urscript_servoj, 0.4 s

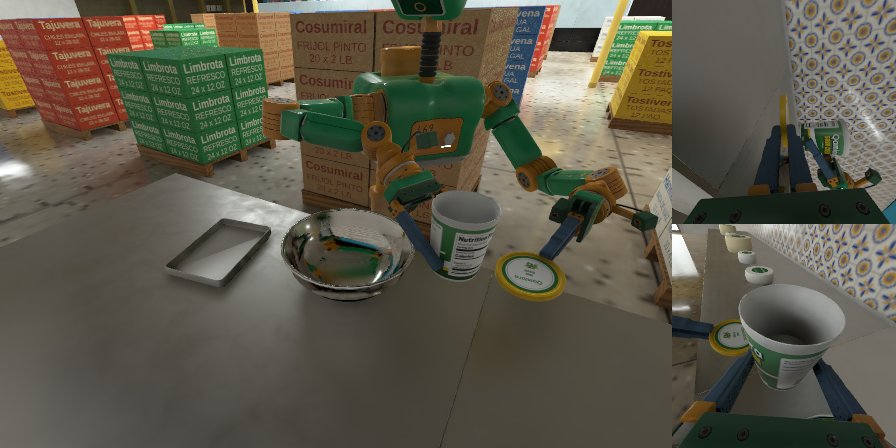R joints 110 65 -110 122 -134 42 61, 501 -159 1038, 82 27 -50, 32 -95 1, 76. L joints 40 17 -16 79 -96 63 37, 513 7 1005, 43 -87 -23, 11 -21 97, 9. Torso joints 784. Camera 844 -422 1347, -82 19 -54, 24 97 -2
servoj([1.9136, 1.1395, -1.9153, 2.1280, -2.3420, 0.7355, 1.0698]) # right
rq_move(11) # right
servoj([0.7031, 0.2939, -0.2768, 1.3751, -1.6767, 1.0912, 0.6427]) # left
rq_move(227) # left
set_torso([0.784])

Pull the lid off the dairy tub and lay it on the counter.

servoj([1.9130, 1.1403, -1.9145, 2.1296, -2.3448, 0.7360, 1.0717]) # right
rq_move(42) # right
servoj([0.6082, 0.2615, -0.2901, 1.2569, -1.6634, 1.0094, 0.4539]) # left
rq_move(255) # left
